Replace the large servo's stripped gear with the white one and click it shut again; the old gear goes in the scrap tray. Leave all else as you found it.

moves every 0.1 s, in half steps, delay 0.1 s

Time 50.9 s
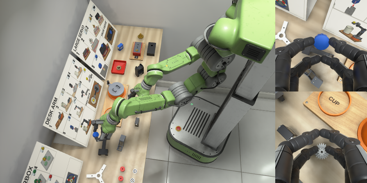C560 R487802407452582469446500584000t518491646i518505646m482515646r482487647e584750466 L447781357449585486473500596023t518520647i518481646m482493642r482507642e547752395

Li502514495
Lt500489496i502515494m500502499r500499499
Lt500488496i502516494r500497499
Li502516494m500503499
Li502516494
Li502516494
Rt500503499 Li502516494
Li502516494
Li502516494
Ri500497498 Li502516494
R502488501 Li502516494
R502466501 Li502516494
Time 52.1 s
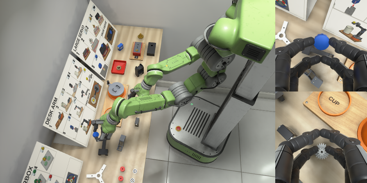C560 R487802407452582469446500584000t518492646i518505646m482515646r482487647e584750466 L447781357449585486473500596023t518520647i518481646m482493642r482507642e547752395

R502442501 Li502516494
R502422505500502500500 Li502516494
R503418521500508500500 Li502516494
R504432553501518498500 Li502516494
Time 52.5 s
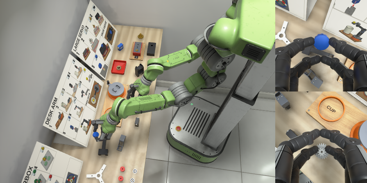C560 R487787409451582470448500585000t518492646i518505646m482515646r482487647e584747466 L447781357449585486473499596023t518520647i518481646m482493642r482507642e547752395

R506458582501528498500 Li502516494
R507480600501534498500 Li502516494
R507494609501538498500 Li502516494
R506500611501540498500 Li502516494
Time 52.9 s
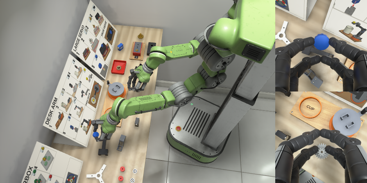C560 R488781426447582480465501594000t518492645i518505646m482515646r482487647e587748471 L447781357449585486473499596023t518520647i518481646m482493642r482507642e547752395

R507502609501540498500 Li502516494
R505500608503538499500t500503500i500496499 Li502516494
R505500610503538499500 Li502516494
R505500610501540498500 Li502516494
